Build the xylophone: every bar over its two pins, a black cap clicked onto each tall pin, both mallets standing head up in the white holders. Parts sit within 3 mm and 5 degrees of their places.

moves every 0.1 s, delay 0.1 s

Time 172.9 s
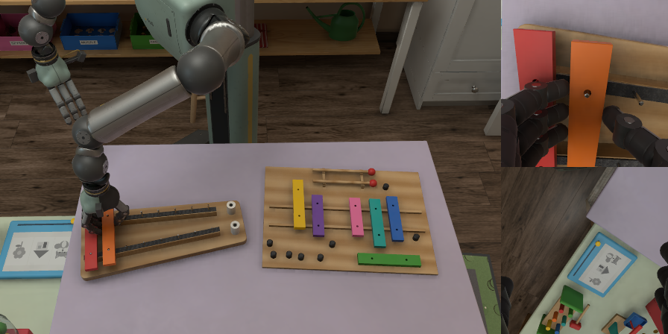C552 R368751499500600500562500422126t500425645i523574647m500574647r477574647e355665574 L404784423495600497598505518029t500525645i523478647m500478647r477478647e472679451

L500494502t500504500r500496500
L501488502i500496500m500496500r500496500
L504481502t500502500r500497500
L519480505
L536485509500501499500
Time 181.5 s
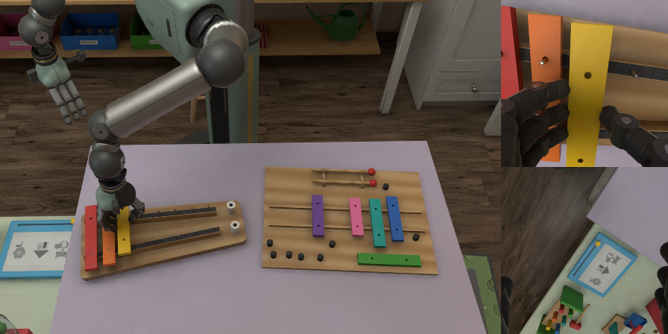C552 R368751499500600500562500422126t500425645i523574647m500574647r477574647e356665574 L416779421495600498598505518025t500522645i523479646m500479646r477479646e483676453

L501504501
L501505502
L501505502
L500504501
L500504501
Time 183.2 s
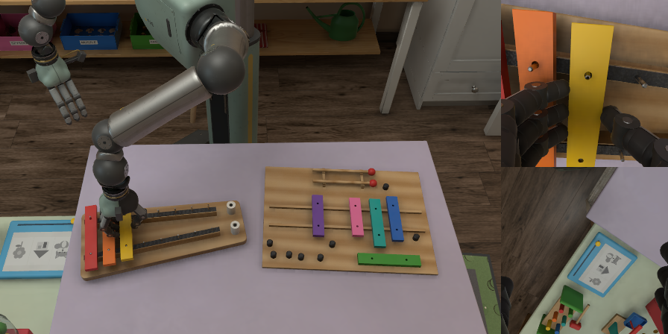C552 R368751499500600500562500422126t500425645i523574647m500574647r477574647e356665574 L416784421495600498598505518028t500524645i523478646m500478646r477478646e482678451

Lt500501500i500499500m500499500r500499500
L501497502t500501500i500498500m500498500r500498500
L500496502t500504500i500496500m500496500r500496500
L500495501
L501491501r500497500
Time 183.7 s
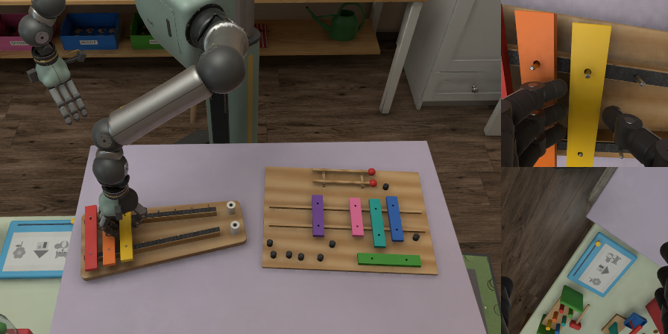C552 R368751499500600500562500422126t500425645i523574647m500574647r477574647e356665574 L416783421495600498598505518034t500527645i523475647m500475647r477475647e482678451

L502484501t500502500
L512481500500498500500m500499500
L528484499500494500500
L542491497500491500500
L550496495500489500500
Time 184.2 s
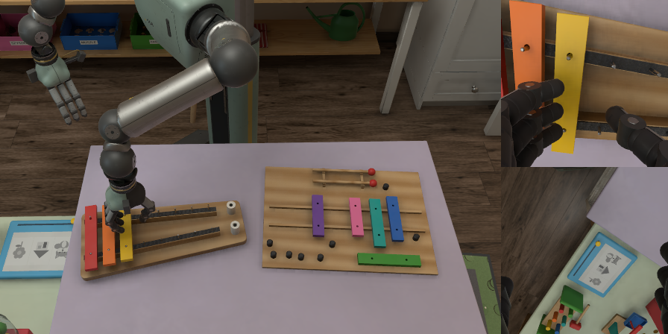C552 R368751499500600500562500422126t500425645i523574647m500574647r477574647e356665574 L427776420495600498596506526037t500528645i523473647m500473647r477473647e494676453

L553500495500488500500
L553501496500488499500
L553501496500488499500
L553500496500488499500e538510513
L553500496500488499500e530496519
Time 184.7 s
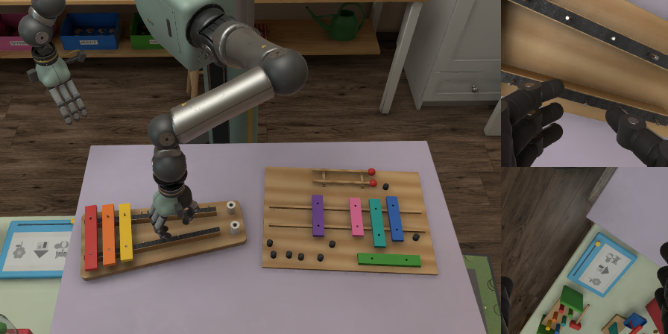C552 R368751499500600500562500422126t500425645i523574647m500574647r477574647e355665574 L459777417495600497587506548037t500528645i523473647m500473647r477473647e519685458

L554499496500487499500e527491522
L554500496500487499500e526495521
L553501496500488499500e524496521
L554501495500488499500e520494521
L553501496500488499500e516493520
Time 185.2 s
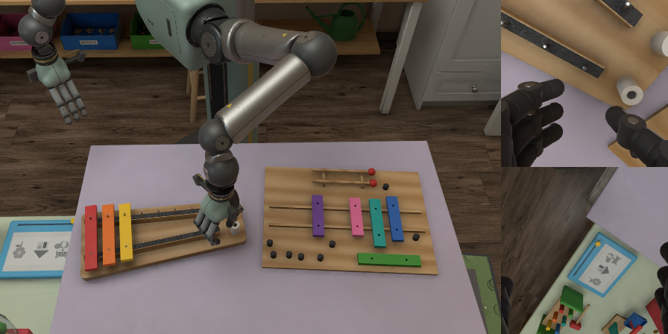C552 R368751499500600500562500422126t500425645i523574647m500574647r477574647e355665574 L487778414496600496574505567037t500528645i523473647m500473647r477473647e534681471

L554500496500488499500e514493519
L554500496500488499500e511493517
L554500495500487500500
L553501495500488500500
L553501495500488499500
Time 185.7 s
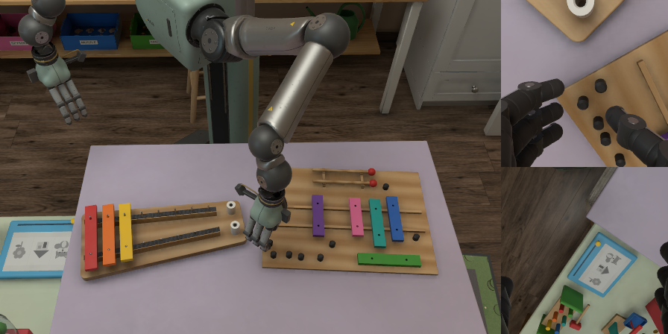C552 R368751499500600500562500422126t500425645i523574647m500574647r477574647e355665574 L517779411497600496557505582037t500528645i523473647m500473647r477473647e540678480

L553500495500488499500
L553500496500488500500
L552500496500488500500
L552500495499488499500
L553501495500488499500
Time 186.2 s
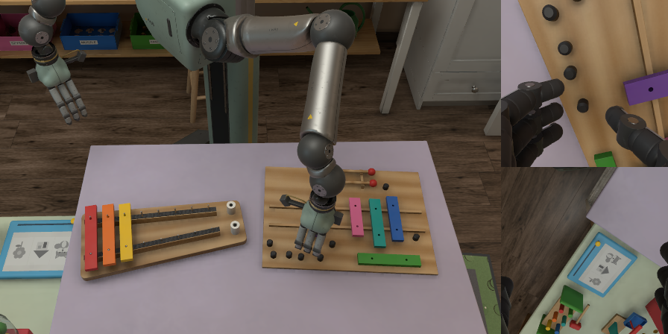C552 R368751499500600500562500422126t500425645i523574647m500574647r477574647e355665574 L546779408498600496536505593037t500528645i523473647m500473647r477473647e543679483

L553501495500488500500
L554501495500488500500
L554500496500488499500
L552500496500488499500
L551501496499488499500
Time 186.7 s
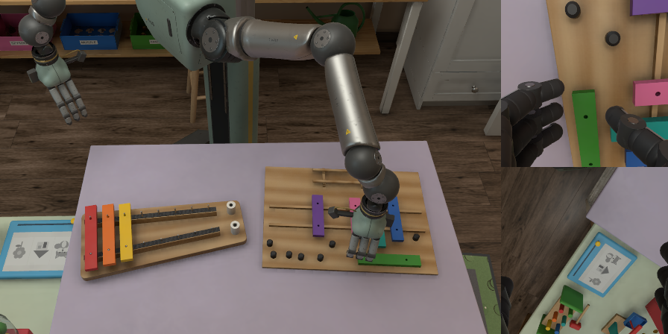C552 R368751499500600500562500422126t500425645i523574647m500574647r477574647e355665574 L572780405499600496517504599037t500528645i523473647m500473647r477473647e543686477

L548503496499489500500
L537505497500492500500
L522508498
L511507500
hold
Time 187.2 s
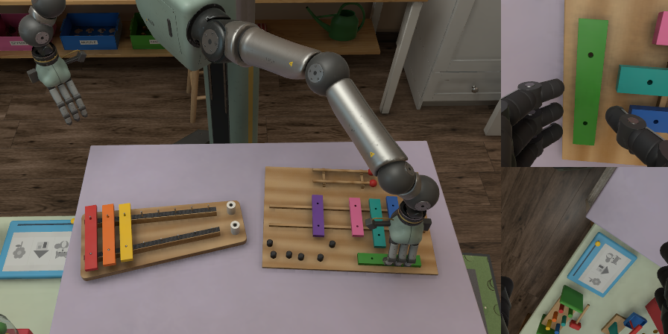C552 R368751499500600500562500422126t500425645i523574647m500574647r477574647e355665574 L589784403499600496505504600037t500528645i523473647m500473647r477473647e540698468

hold
hold
L500500501
L500508501500499499500t500498500i500501500m500501500r500501500
L499517502500499498500t500494499i500503500m500503500r500503500
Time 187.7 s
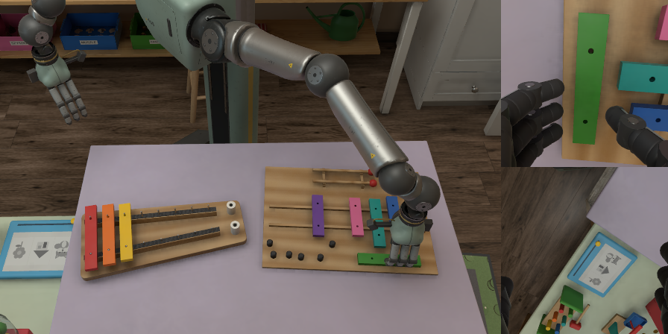C552 R368751499500600500562500422126t500425645i523574647m500574647r477574647e355665574 L589785403500600496505504600037t500528645i523474647m500473647r477473647e540698468

L499520502t500499500i500501500m500501500r500501500
L500517502499500499500t500494498i500503499m500503499r500503499
L500514502t500501500i500499500m500501500r500500501
L499510502i500499500m500500501r500500501
L500505502t500503501m500499500r500499500
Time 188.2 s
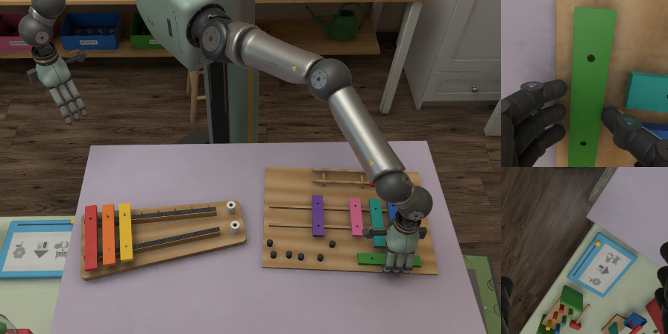C552 R368751499500600500562500422126t500425645i523574647m500574647r477574647e355665574 L589795404501600496504504600032t500525644i523475646m500475647r477475647e542702469

hold
hold
hold
L500499501t500501501i500501500m500501500r500501500
Lt500497501i500504500m500504500r500504500
hold
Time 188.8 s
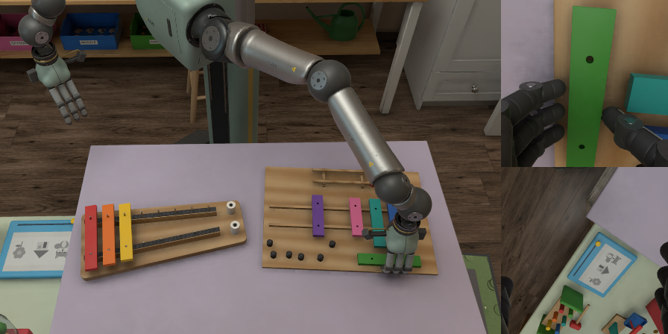C552 R368751499500600500562500422126t500425645i523574647m500574647r477574647e355665574 L589795403501600496504504600032t500525644i523475646m500475646r477475646e542703469

Lt500496500i500504500m500504500r500504500
Lt500495500i500504500m500504500r500504500
Lt500500499i500504500m500501500r500505500
Lt500496499i500501500r500501500
L500498501t500491497i500502499m500503499r500503499
L499490502t500486495i500504498m500505498r500504498
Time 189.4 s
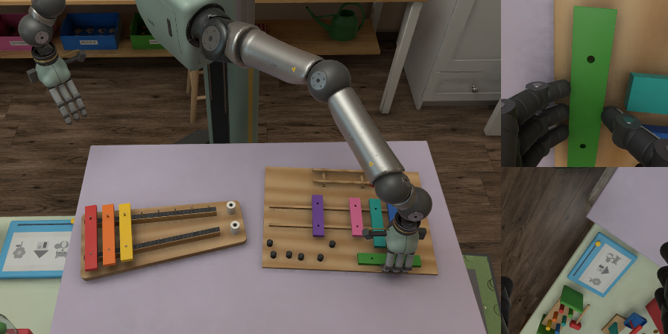C552 R368751499500600500562500422126t500425645i523574647m500574647r477574647e355665574 L589794404501600496504504600028t500524645i523479647m500479646r477479647e542703469

L499479502i500506498m500506498r500506498
L495465502t500487496i500507498m500507498r500507498
L487458503
L471466505500505500500e497466513
L455479506500511500500t500488496
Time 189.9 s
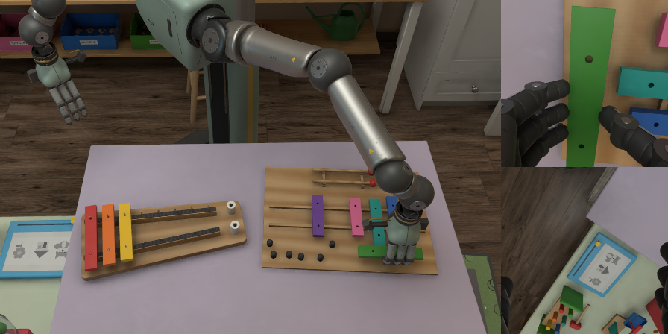C552 R368751499500600500562500422126t500425645i523574647m500574647r477574647e355665574 L585780404502600495505505600025t500522644i523479646m500479646r477479647e541690474

L446490507500514501500
L444496507500514501500
L445498507500513501500
L445498507500514500500
L445498507500514500500
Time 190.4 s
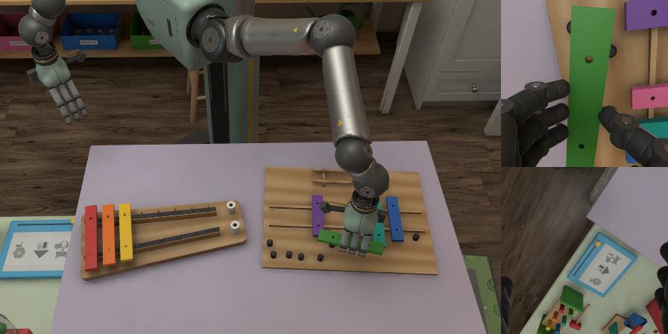C552 R368751499500600500562500422126t500425645i523574647m500574647r477574647e355665574 L556776407501600495530505595025t500522644i523479646m500479646r477479647e543679483

L443499507500514501500
L444498507500514501500
L446498507501513501500
L446498507501513501500
L446499507500514501500
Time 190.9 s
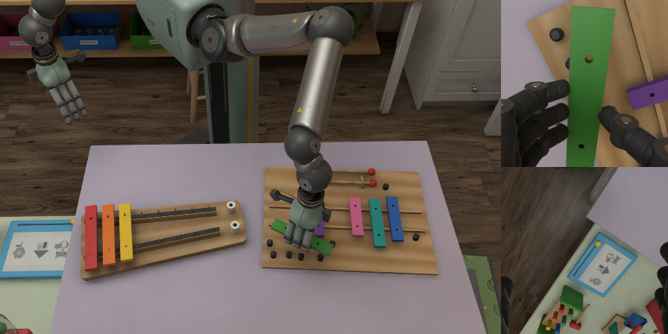C552 R368751499500600500562500422126t500425645i523574647m500574647r477574647e355665574 L525776410499600496553504585025t500522644i523479646m500479646r477479647e541677482

L445499507500514500500e489500486
L444498507500514500500e487501483
L445498507500513501500e487504482
L444498507500514501500
L445498507500514501500
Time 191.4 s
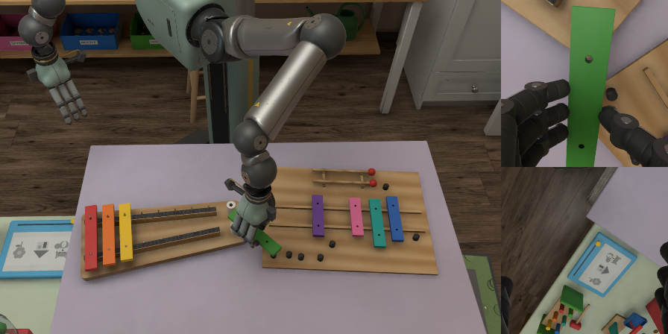C552 R368751499500600500562500422126t500425645i523574647m500574647r477574647e355665574 L495776412498600496573504568025t500522644i523479646m500479646r477479647e534678473

L446498507500513501500
L446499507500513500500
L445499507500514500500e469501476
L445498506500514501500e464495479
L445496506500514501500e460490483
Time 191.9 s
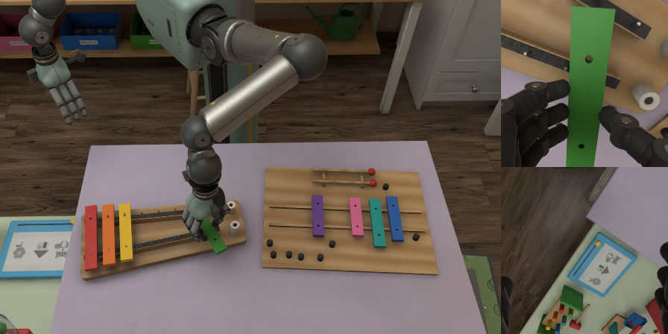C552 R368751499500600500562500422126t500425645i523574647m500574647r477574647e355665574 L465775415498600497588504547025t500522644i523479646m500479646r477479647e520679461

L445497507500513501500e456488486
L444498507500514501500
L448499506500513501500
L453501506500512501500
L466504505500508501500
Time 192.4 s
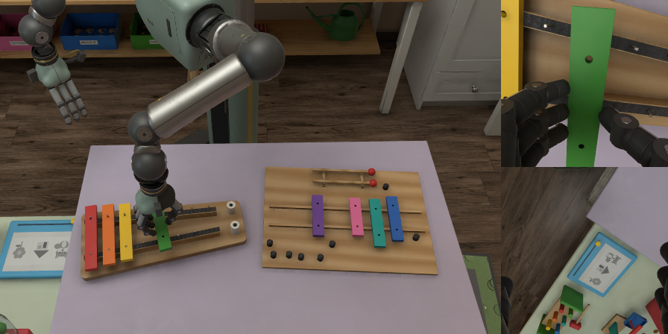C552 R368751499500600500562500422126t500425645i523574647m500574647r477574647e356665574 L435775418497600498597504523025t500522644i523479646m500479646r477479647e496673456

L481507503
L492505502
hold
L501498501
hold
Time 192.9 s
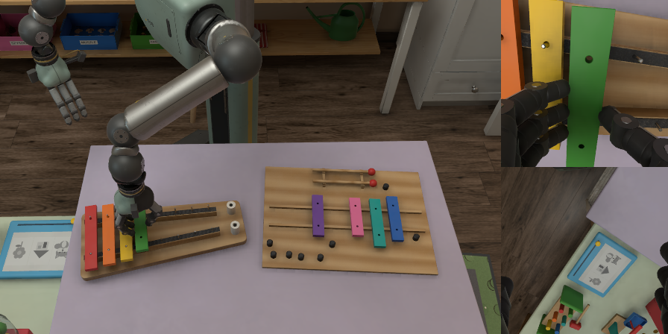C552 R368751499500600500562500422126t500425645i523574647m500574647r477574647e356665574 L427778419496600498598504519025t500522644i523479646m500479646r477479647e491674454

Lt500489497
hold
L501500502499500501500
L502502503498500502500
L502503503
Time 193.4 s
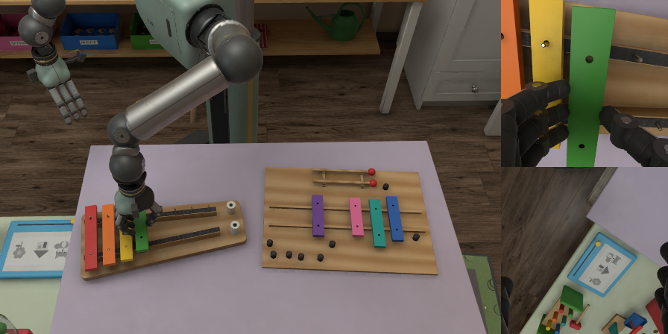C552 R368751499500600500562500422126t500425645i523574647m500574647r477574647e356665574 L428779419495600497598506519025t500522645i523479646m500479646r477479647e493674454

L501504502
L500505501
L500505501
L500504501
L500504502
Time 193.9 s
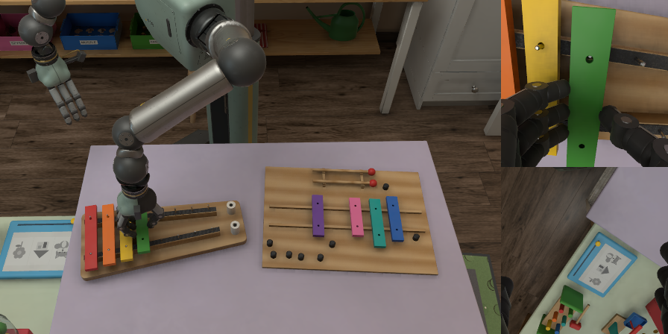C552 R368751499500600500562500422126t500425645i523574647m500574647r477574647e356665574 L428782419494600497598506519025t500522645i523479646m500479646r477479647e493676453

L500504502
L501504502
L501504501
L500503501
hold
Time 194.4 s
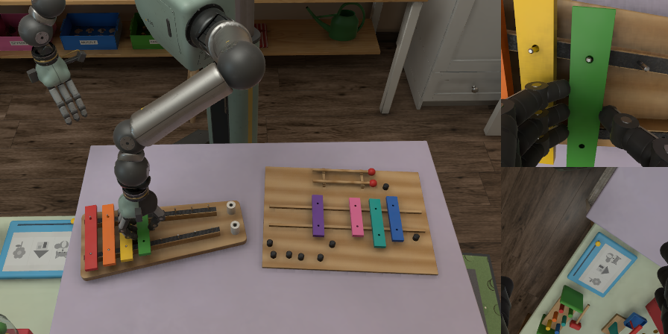C552 R368751499500600500562500422126t500425645i523574647m500574647r477574647e356665574 L428784419494600497598506519025t500522645i523479646m500479646r477479647e492677453

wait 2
Lt500494498i500503499m500503499r500504499
Lt500499500i500501500m500501500r500501500
L500498501t500501500i500499500m500499500r500499500
L500497501r500499500
Lt500501500i500499500m500499500r500499500
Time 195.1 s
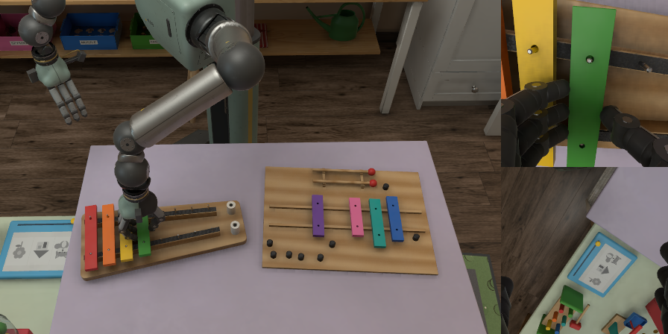C552 R368751499500600500562500422126t500425645i523574647m500574647r477574647e356665574 L428784419494600497598506519028t500524645i523478647m500478646r477478647e492677453

L501497502i500498500m500498500r500498500
L501496502t500504500i500496500m500496500r500496500
L500494501r500496500
L501487501i500497500m500497500
L505480502r500498500
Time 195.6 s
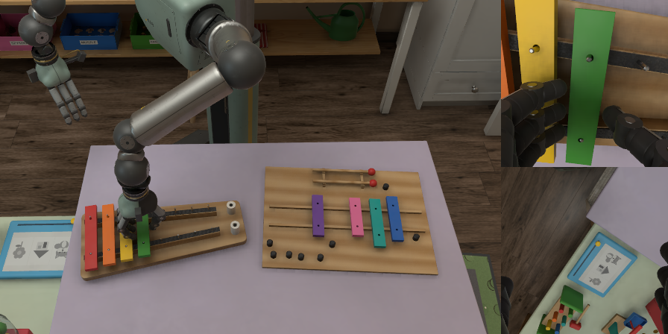C552 R368751499500600500562500422126t500425645i523574647m500574647r477574647e356665574 L428781419494600497598507519035t500527645i523474647m500474646r477474647e493676453

L521482503500501500500
L538488504500502500500t500501500
L550494505500502500500
L554498505500502500500
L555500506500503499500e545511515
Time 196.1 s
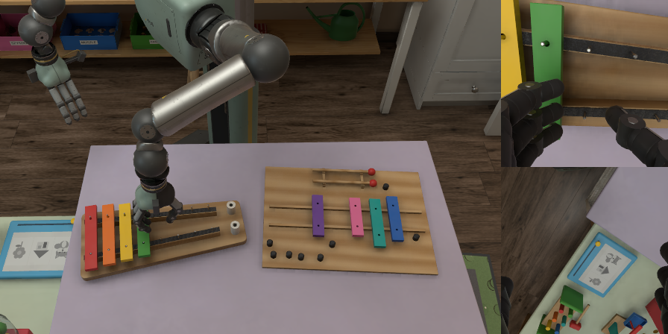C552 R368751499500600500562500422126t500425645i523574647m500574647r477574647e356665574 L445776420493600497598507516037t500528645i523473647m500473646r477473647e514678459

L555500506500503499500e541508519
L554500506500503499500e536503523
L554500506500502499500e530496526
L555499506500502499500
L556500506501502499500
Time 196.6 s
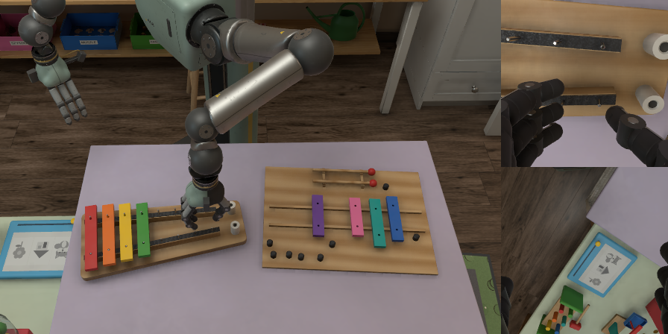C552 R368751499500600500562500422126t500425645i523574647m500574647r477574647e355665574 L478777423494600497599507511037t500529645i523473647m500473646r477473647e534678473

L556500506501502499500
L555500505500503499500
L555500505
L554500505500502499500
L555500505500502499500
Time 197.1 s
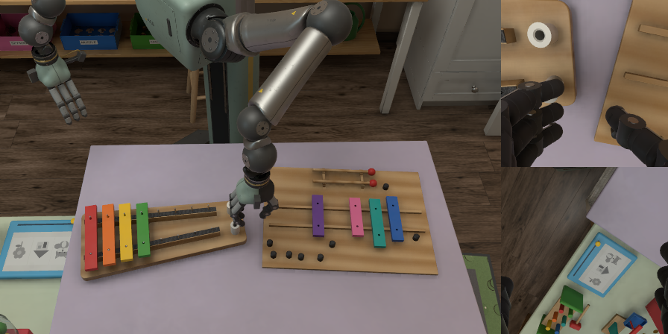C552 R368751499500600500562500422126t500425645i523574647m500574647r477574647e355665574 L505777426494600498600506507037t500529645i523473647m500473646r477473647e542672489

L556500505500503500500
L555499505500503500500
L555500505500502499500
L554500505500502499500
L554500505500502499500
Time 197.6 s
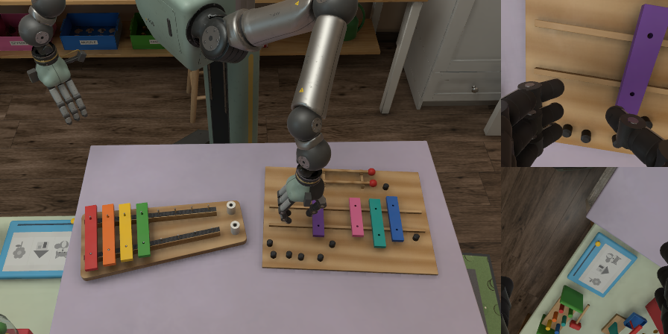C552 R368751499500600500562500422126t500425645i523574647m500574647r477574647e355665574 L538778428495600499600505501037t500529645i523473647m500473646r477473647e545670497

L555500506500502499500
L555500506500503500500
L555500505500503500500
L554500505500502499500
L551501505500502499500
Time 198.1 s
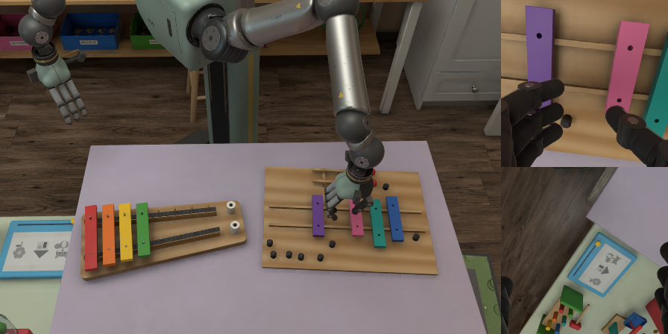C552 R368751499500600500562500422126t500425645i523574647m500574647r477574647e355665574 L565778431495600500600505497037t500529645i523473647m500473646r477473647e546671497

L546503504499502499500
L533506504
L519509503
L508506502
L502501501
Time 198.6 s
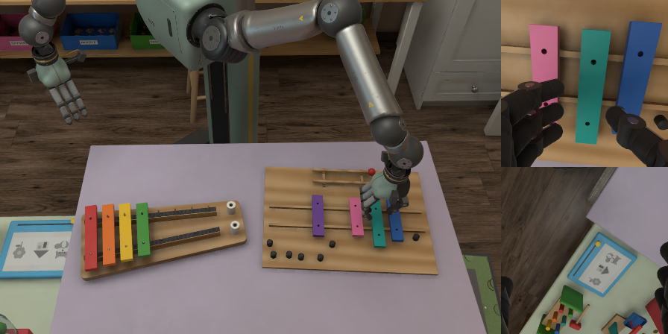C552 R368751499500600500562500422126t500425645i523574647m500574647r477574647e355665574 L583782432496600500600504495037t500529645i523473647m500473646r477473647e547676494

L500499501
hold
L500501501t500498500i500502500m500502500r500502500
L499508501t500496499m500501500
L499516501t500498500i500501500
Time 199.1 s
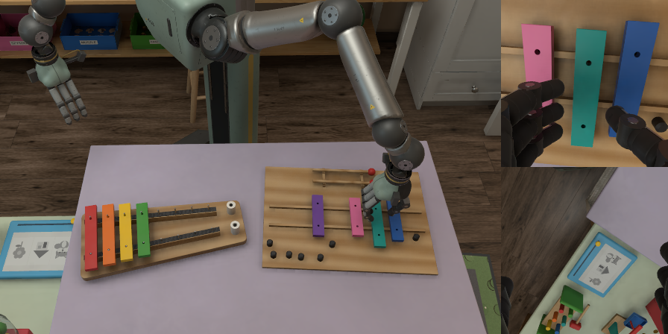C552 R368751499500600500562500422126t500425645i523574647m500574647r477574647e355665574 L583784432496600500600504495035t500527645i523474647m500474646r477474647e548677493

L500519501
L500518501
L500514501
L500509502
L500505502
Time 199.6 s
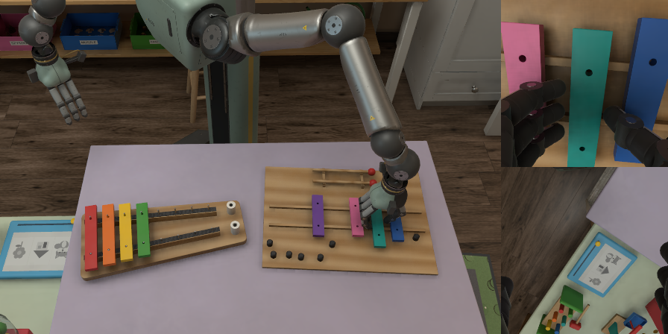C552 R368751499500600500562500422126t500425645i523574647m500574647r477574647e355665574 L583793432496600500600504495034t500526645i523475647m500474646r477475647e550682492

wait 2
L500499501t500498500i500502500m500501500r500502500
Lt500494500i500505500m500505500r500505500
Lr500505500
Lt500494500i500505500m500505500r500505500
Lt500499500i500501500m500505500r500501500
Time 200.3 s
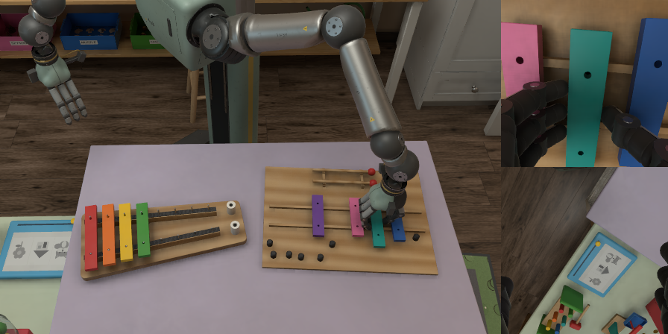C552 R368751499500600500562500422126t500425645i523574647m500574647r477574647e355665574 L583793432496600499600504495027t500523646i523478647m500479647r477478647e550682492

Lt500495498i500502499m500502499r500503499
Lt500489496i500505498m500504498r500505498
Lt500485495i500507498m500505498r500507498
Lt500486495m500506498
Lr500507498
Li500507498
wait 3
L500497501
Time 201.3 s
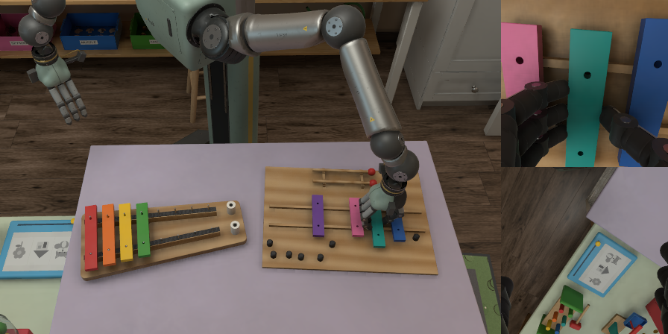C552 R368751499500600500562500422126t500425645i523574647m500574647r477574647e355665574 L583793432496600500600504495025t500522645i523479647m500479646r477479647e550682492

L500490501
L499480501
L495468501
L487462501
L471469500500499500500
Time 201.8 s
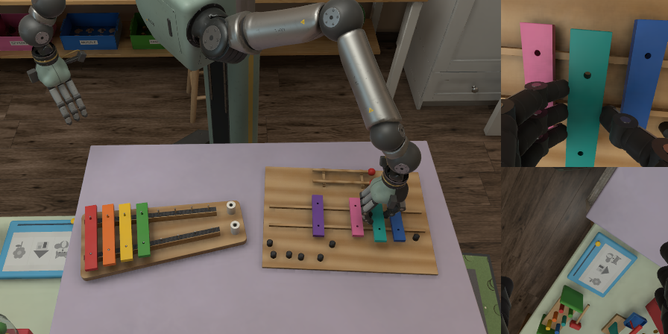C552 R368751499500600500562500422126t500425645i523574647m500574647r477574647e355665574 L581781432496600499600504495025t500522645i523479647m500479646r477479647e547675495

L456481499500498500500
L448492499500498500500
L446497499500497500500
L447498498500497500500
L447498499500498501500
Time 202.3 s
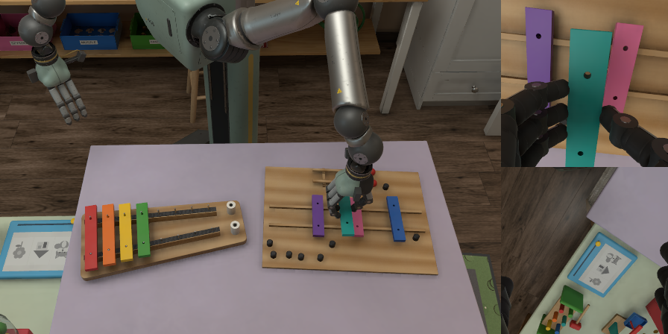C552 R368751499500600500562500422126t500425645i523574647m500574647r477574647e355665574 L554776430497600499600503500025t500522645i523479647m500479646r477479647e544668499

L445498499500498501500
L446498499500497500500
L445499499500497500500
L446499498500498501500
L446499498500498501500
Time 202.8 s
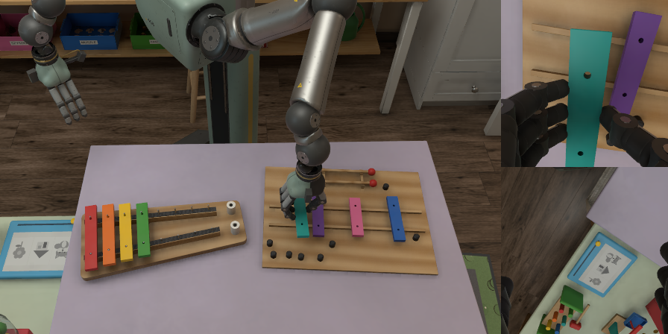C552 R368751499500600500562500422126t500425645i523574647m500574647r477574647e355665574 L524776429497600499600503504025t500522645i523479647m500479646r477479647e543669496

L447499499500497501500
L446499499500497500500
L447498499500498500500e488506474
L445498499500498501500e486507472
L446498499500497501500
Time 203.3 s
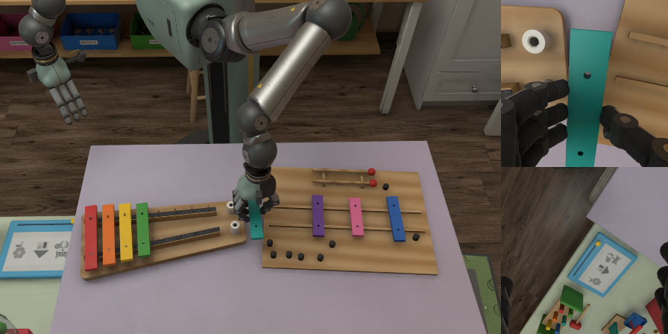C552 R368751499500600500562500422126t500425645i523574647m500574647r477574647e355665574 L491775427496600499599504510025t500522645i523479647m500479646r477479647e538672483

L447499499
L447499499500498500500
L446498499500497500500
L447498498500497501500e469509469
L446498498499498501500e463501473
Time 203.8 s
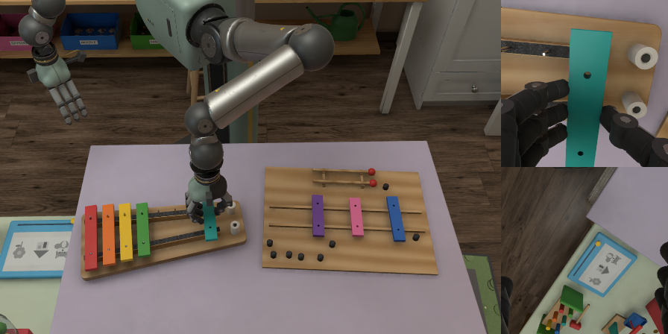C552 R368751499500600500562500422126t500425645i523574647m500574647r477574647e355665574 L462775425497600499599504515025t500522645i523479647m500479646r477479647e526679466

L446498498499498500500e457495476
L449498498500498501500e456492481
L454500499500498501500
L467505500
L481507501
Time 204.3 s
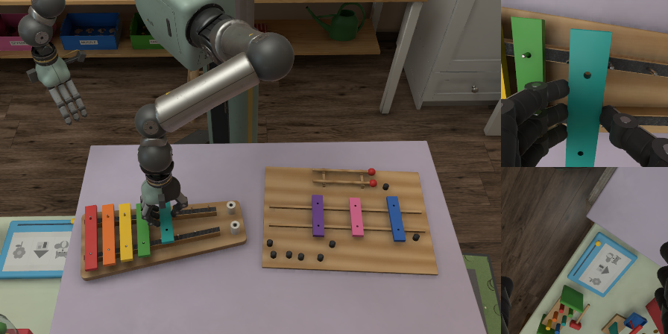C552 R368751499500600500562500422126t500425645i523574647m500574647r477574647e355665574 L440777424497600498598503518025t500521645i523479647m500479646r477479647e505675457

L492505501
hold
hold
hold
hold
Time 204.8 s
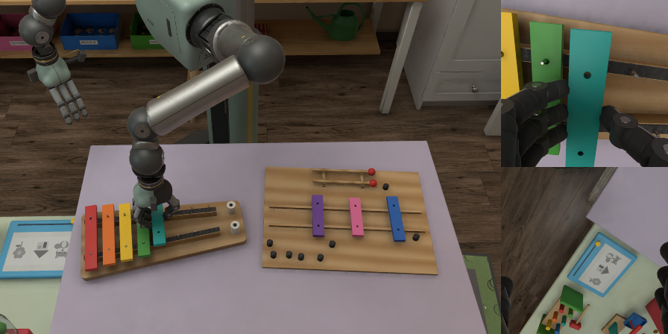C552 R368751499500600500562500422126t500425645i523574647m500574647r477574647e355665574 L438778424496600498598504518025t500522645i523479647m500479646r477479647e503675456

L501501501500499501500
L502503501500499502500
L503504501
L502504501
L500504501
